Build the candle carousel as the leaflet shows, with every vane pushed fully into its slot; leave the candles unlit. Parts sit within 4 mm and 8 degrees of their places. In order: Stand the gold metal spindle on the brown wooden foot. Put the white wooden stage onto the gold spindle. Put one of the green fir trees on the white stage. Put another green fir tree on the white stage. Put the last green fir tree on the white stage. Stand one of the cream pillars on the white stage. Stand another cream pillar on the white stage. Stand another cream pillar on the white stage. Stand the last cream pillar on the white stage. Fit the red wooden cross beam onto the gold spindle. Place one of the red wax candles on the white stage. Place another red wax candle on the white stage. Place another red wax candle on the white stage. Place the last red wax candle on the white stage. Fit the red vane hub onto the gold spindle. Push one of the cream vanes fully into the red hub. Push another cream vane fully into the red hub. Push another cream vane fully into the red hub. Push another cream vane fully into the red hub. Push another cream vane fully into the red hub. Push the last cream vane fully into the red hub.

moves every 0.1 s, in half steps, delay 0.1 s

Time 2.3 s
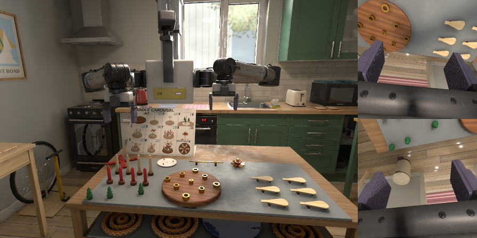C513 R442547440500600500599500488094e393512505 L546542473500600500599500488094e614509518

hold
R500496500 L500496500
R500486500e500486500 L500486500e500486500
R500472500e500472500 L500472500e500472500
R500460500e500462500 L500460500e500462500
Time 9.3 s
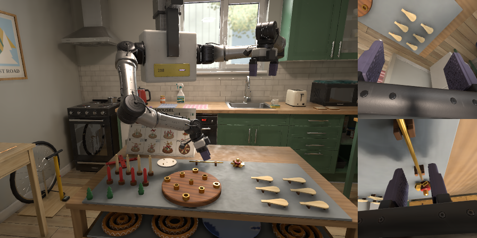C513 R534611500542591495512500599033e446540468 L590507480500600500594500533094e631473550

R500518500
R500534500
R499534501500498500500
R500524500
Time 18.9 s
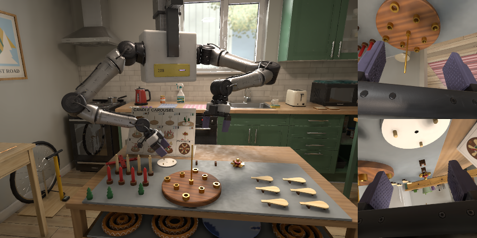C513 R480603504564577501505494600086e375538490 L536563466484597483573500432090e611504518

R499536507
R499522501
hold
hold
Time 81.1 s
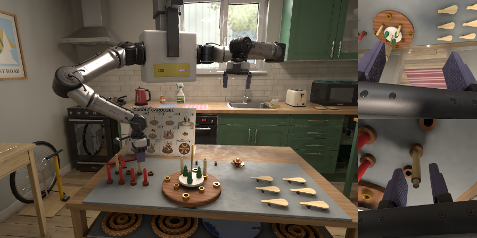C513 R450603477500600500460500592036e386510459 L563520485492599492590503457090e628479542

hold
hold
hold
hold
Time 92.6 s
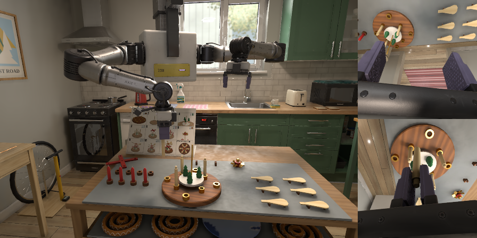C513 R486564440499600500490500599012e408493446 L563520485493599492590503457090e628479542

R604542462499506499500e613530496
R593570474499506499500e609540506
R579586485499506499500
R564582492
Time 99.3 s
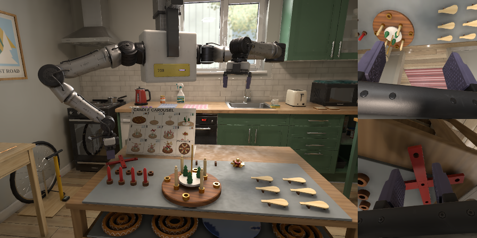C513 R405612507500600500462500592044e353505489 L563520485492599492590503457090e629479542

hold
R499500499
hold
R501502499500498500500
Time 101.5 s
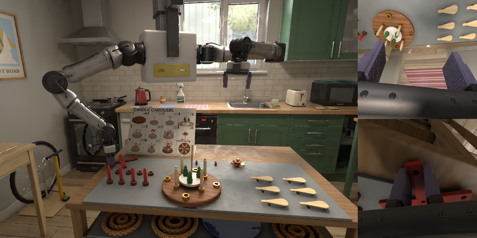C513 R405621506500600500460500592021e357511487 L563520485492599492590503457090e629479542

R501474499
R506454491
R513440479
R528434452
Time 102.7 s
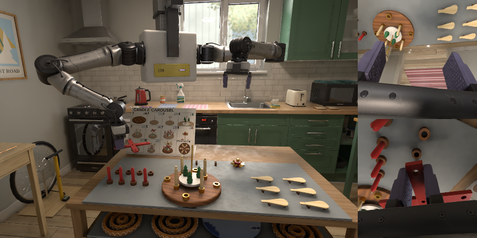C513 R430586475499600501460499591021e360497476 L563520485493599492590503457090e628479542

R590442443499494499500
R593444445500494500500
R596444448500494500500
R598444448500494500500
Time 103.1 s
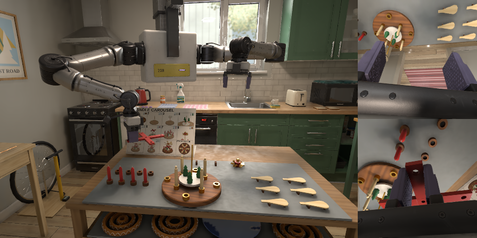C513 R449573462500600500455500590021e373496463 L563520485493599492590503457090e628479542

R598448448500494500500
R601454448499494499500
R603460447499494499500e593484457
R603480447e597492464
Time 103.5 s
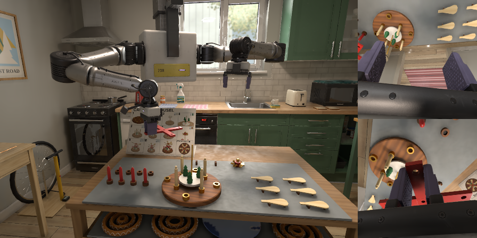C513 R471561451500600500451500587021e392494451 L563520485493599492590503457090e628479542

R600500447499496499500e596506474
R582524457e583514484
R558540470
R531540483
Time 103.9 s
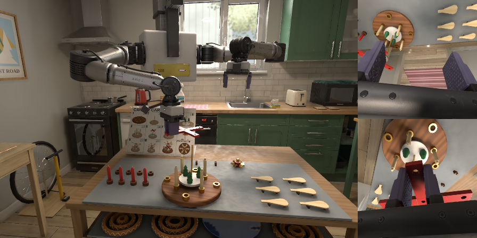C513 R492560440500600500449500586021e413494445 L563520485493599492590503457090e628479542

R513532493500498500500
R503528497
R499524499
R499514501
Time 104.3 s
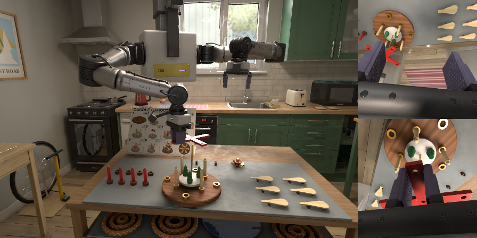C513 R497568437500600500448500585021e419499445 L563520485493599492590503457090e628479542

hold
hold
R499500499
R501500496
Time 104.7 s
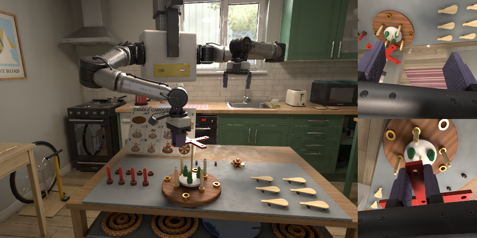C513 R497570437500600500448500585021e419500445 L563520485492599492590503457090e629479542

R504502493500502500500
R506504494
R504506496
R503506497
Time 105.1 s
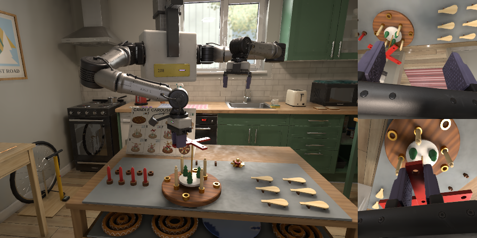C513 R498570436500600500449500586021e420500445 L563520485493599492590503457090e629479542

R501508499
R500510500
R500510500
R500508500
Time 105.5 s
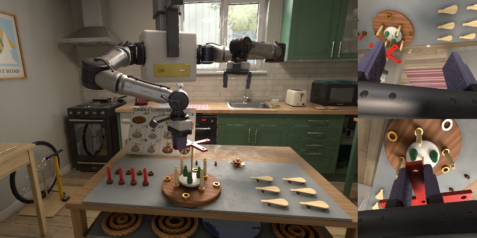C513 R498572436500600500449500586021e421501445 L563520485492599492590503457090e629479542

R500508500
R500510500
R500510500
hold
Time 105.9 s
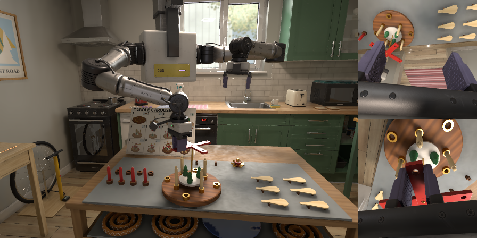C513 R498574436500600500449500586021e421502446 L563520485493599492590503457090e629479542

hold
hold
R497514503
R497532506
R496542507
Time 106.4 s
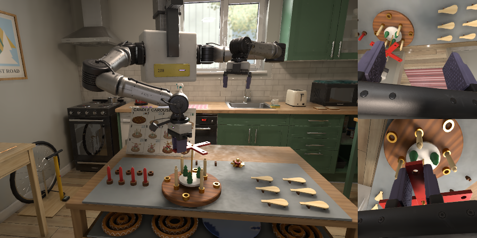C513 R498576436500600500449500586021e421503446 L563520485493599492590503457090e628479542

R497542506501500499500
R497540503
R499536501
R499528501
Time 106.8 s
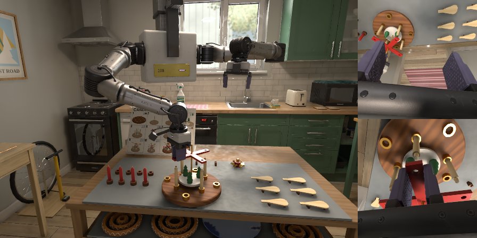C513 R497585437500600501449499586021e422508448 L563520485492599492590503457090e628479542

R500518500
R500508500
hold
hold
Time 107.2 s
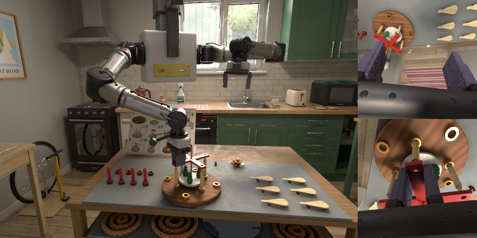C513 R497589437500600501449500586021e423511448 L563520485493599492590503457090e628479542

R500502500
R501506501499498501500
R501508501
R501508499
R500510497
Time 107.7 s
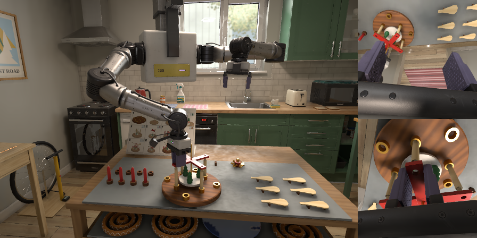C513 R497590437499600500448500585021e423511449 L563520485493599492590503457090e628479542

R499510499
R499510501e504498499
R500508500
R501506499
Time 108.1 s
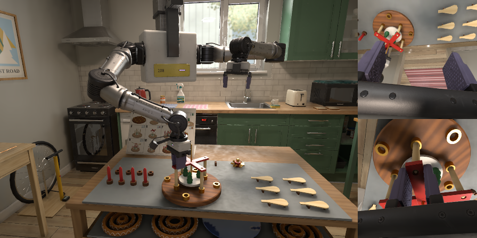C513 R497593437499600500448500585021e424512449 L563520485492599492590503457090e629479542

hold
hold
R499502501500500500515
hold
hold
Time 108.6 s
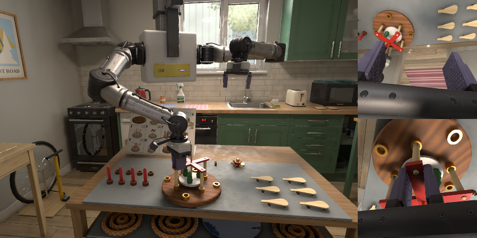C513 R497593437500600500448500585021e424512449 L563520485493599492590503457090e629479542

hold
hold
hold
hold
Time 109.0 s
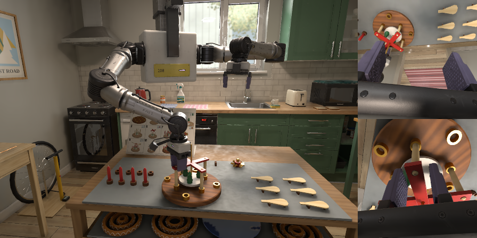C513 R497594437500600500448499585036e424512449 L563520485492599492590503457090e629479542

hold
R501478499
R496456501
R472444512500498500500
R442446527500496500500
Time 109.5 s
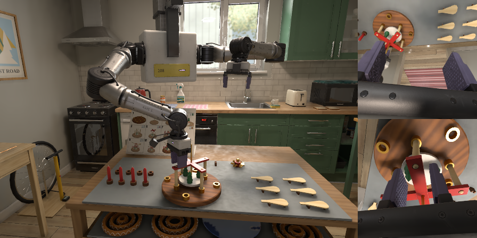C513 R497589437500600500448500585036e423510448 L563520485493599492590503457090e628479542

R414474539500494500500
R394508548500490500500
R390530552501490501500
R397538548501490501500e414500531
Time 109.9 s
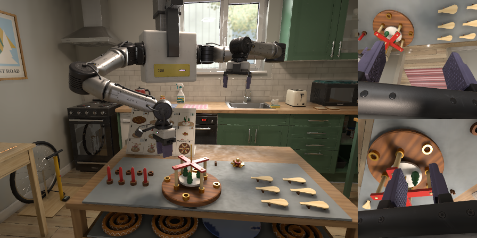C513 R479583445500600499444501583036e404505450 L563520485492599492590503457090e629479542

R421546538500490500500e439506527
R449550526500492500500e466514520
R476548513
R492538503
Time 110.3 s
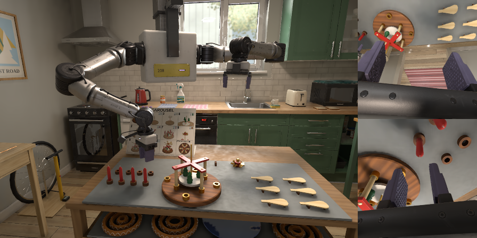C513 R462593454500600500438500579036e390507456 L563520485492599492590503457090e629479542

R500522500
hold
hold
hold
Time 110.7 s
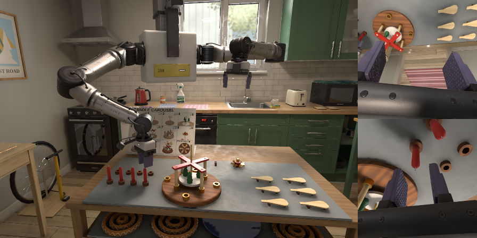C513 R461598454500600500438500578036e391510457 L563520485493599492590503457090e628479542

R500516497501500499500
R500532497
R501542499
R500542500
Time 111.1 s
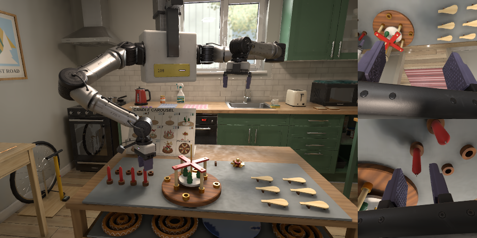C513 R461603454500600500438500578036e392511457 L563520485493599492590503457090e628479542

R500534500
R500522500
R500510500
hold
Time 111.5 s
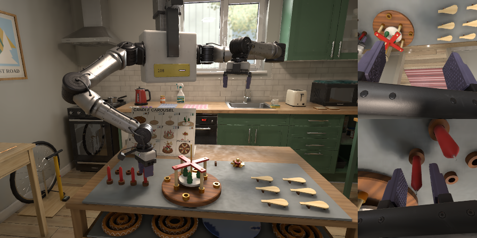C513 R461609454500600500438500578036e394515458 L563520485493599492590503457090e628479542

hold
R500500500500500500471
hold
hold
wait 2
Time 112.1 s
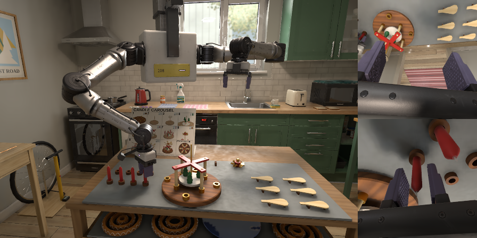C513 R461609454500600500438500578027e394516458 L563520485492599492590503457090e628479542

hold
hold
hold
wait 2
R500488500
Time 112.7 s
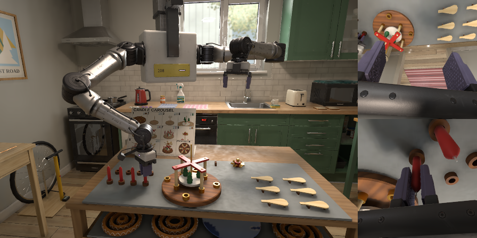C513 R461609454500600500438500578013e394516458 L563520485492599492590503457090e629479542

R500474500
R499462499
R503456497
R524442484500502500500e507470484
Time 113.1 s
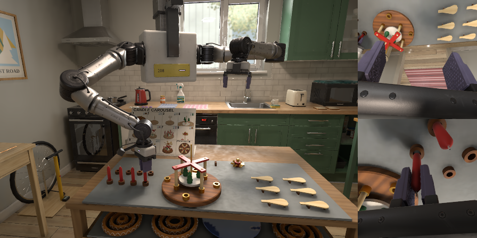C513 R461603454500600500438500578013e393513457 L563520485492599492590503457090e629479542

R548428468500504500500e528464474
R569422455500504500500
R579422448500506500500
R586424447500506500500
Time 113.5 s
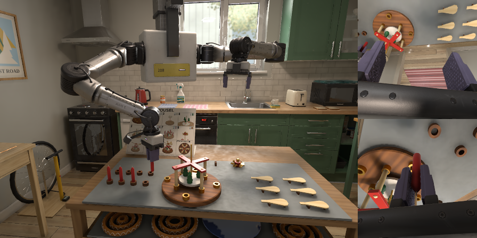C513 R472587446500600500440500580013e397506453 L563520485493599492590503457090e629478542

R590428448500506500500
R600438455
R608450461500504500500
R617470469e612490486
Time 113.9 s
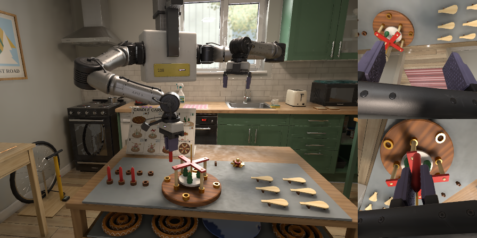C513 R493572435500600500443500582013e414501446 L563520485493599492590503457090e628478542

R623490480e622500496
R622514493e622516510
R617538506e622530524
R596566522497504500500e606544534
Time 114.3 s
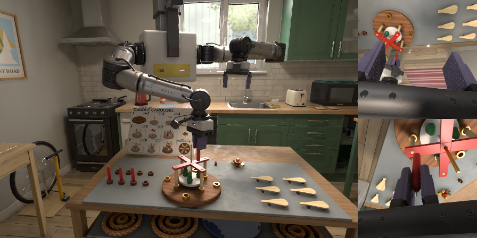C513 R520572432500600501444499583013e440501446 L563520485493599492590503457090e628479542

R575588532497506500500e588554542
R548590533499506499500
R531576528499504499500
R514556514
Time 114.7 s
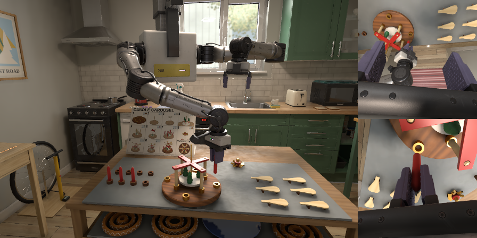C513 R535589438500600500448500585013e460512454 L563520485493599492590503457090e628479542

R504538507
R500528503
R499524501500502500500
R500514500
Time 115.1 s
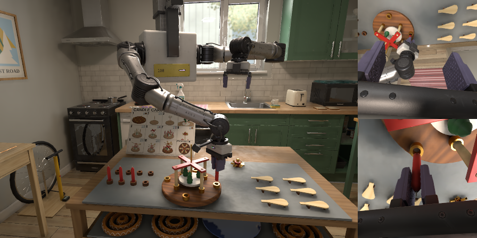C513 R536597439500600500448500585013e464517458 L563520485493599492590503457090e628479542

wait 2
R500500500
hold
R499504499
R497508497
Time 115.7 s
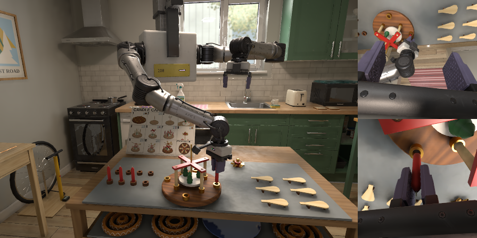C513 R536599439500600500449500586013e465519459 L563520485492599492590503457090e629479542

R499510499499500501500
R500510500
R500510500
R499510499
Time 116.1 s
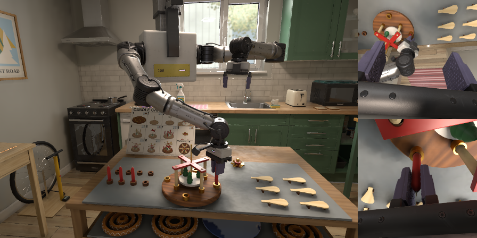C513 R536601439499600499449500586013e465520460 L563520485493599492590503457090e629479542

R499510499
R499510499
R499510499
R500510500
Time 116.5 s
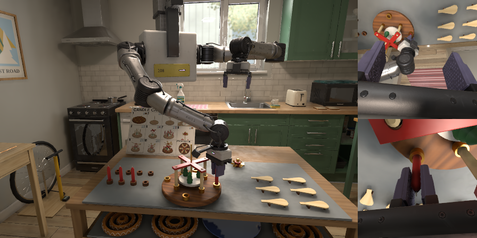C513 R536603439500600500449500586013e466521461 L563520485493599492590503457090e629479542

hold
hold
R499502499500500500515
hold
hold
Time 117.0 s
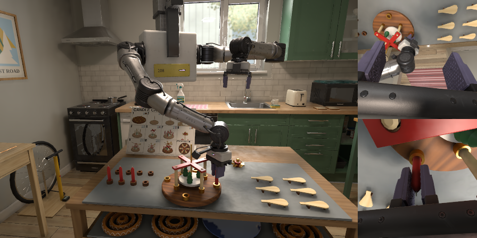C513 R536604439499600500449500586013e467521462 L563520485493599492590503457090e628479542

hold
hold
hold
hold
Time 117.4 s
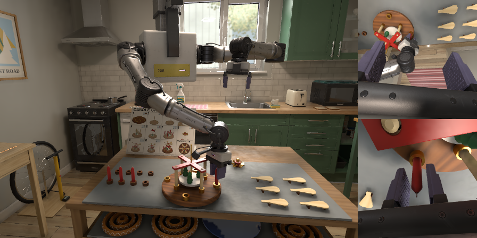C513 R536604439499600500449500586028e467522462 L563520485492599492590503457090e629479542

hold
R500478500
R500454500
R491432494500504500500e473458465
R482418490500510500508e460448458
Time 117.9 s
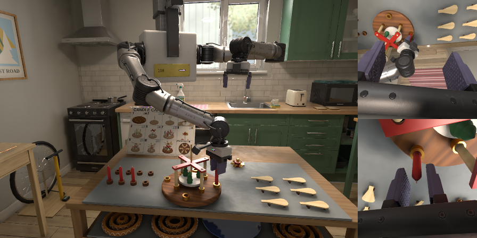C513 R536597439500600499449500586028e465519459 L563520485492599492590503457090e629479542

R460406481500524500500e439446454
R439400471501538499500e422442451
R419406471503542500500e408446457
R408418480503540500500
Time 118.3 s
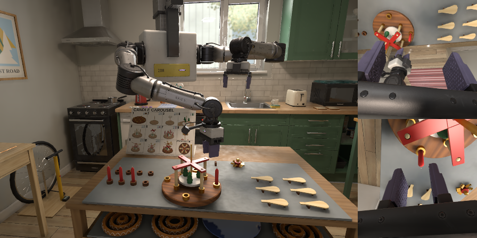C513 R526576434500600499468501595036e452507449 L563520485492599492590503457090e629479542

R391440494501532501500
R380464505501522501500
R373484515500512500500
R370496524e371484511
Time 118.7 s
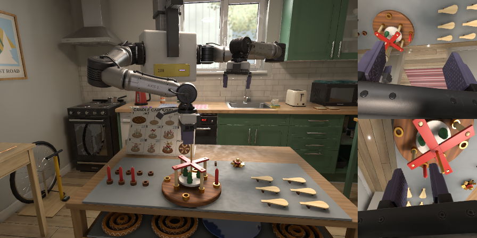C513 R502565434500600499488501599036e427499445 L563520485492599492590503457090e629479542

R370506530e376486521
R373512530e380492531
R373518532e384494541
R374524534e389494548
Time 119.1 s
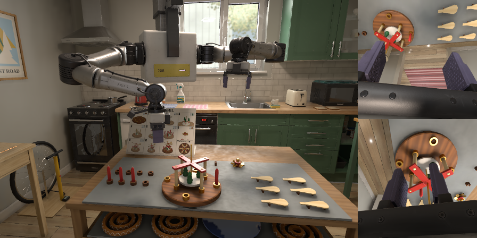C513 R474566440500600499489501599036e399497449 L563520485492599492590503457090e629479542

R379528532501502501500
R379536535501504501500
R384544535501512501500
R391554536500518500500
